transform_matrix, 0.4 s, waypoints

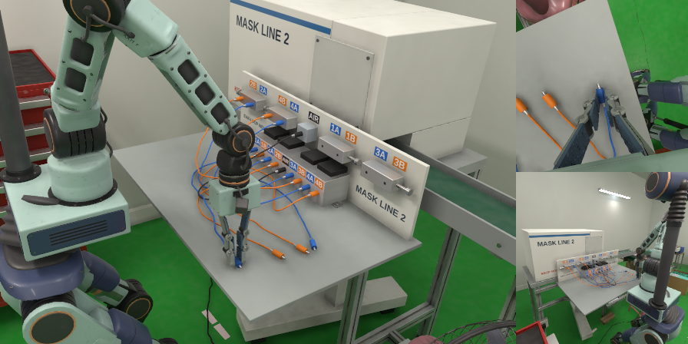R 283 -261 23, 0 -9 -100, -100 7 -1, 12. Base. Camera -151 -991 696, 48 73 -48, 85 -53 5
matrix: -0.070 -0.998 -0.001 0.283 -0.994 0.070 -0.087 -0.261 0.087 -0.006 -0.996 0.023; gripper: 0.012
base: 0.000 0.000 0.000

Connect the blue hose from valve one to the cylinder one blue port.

matrix: 0.385 -0.922 0.036 0.352 -0.918 -0.386 -0.084 -0.229 0.091 -0.001 -0.996 0.135; gripper: 0.000
